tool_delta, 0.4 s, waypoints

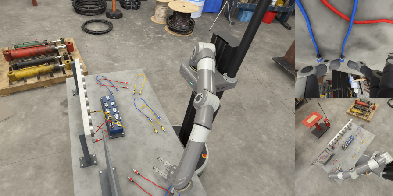R 255 1122 543, 12 84 53, -90 -14 42, 18, tips 0 -22 158, 30 125 157, 0 19 160, -30 124 157. Base. Camera 1989, 5 69 72, 100 -8 0

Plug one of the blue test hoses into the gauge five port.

R511497518500500500499t500500500i500500500m500500500r500501500 B500500500
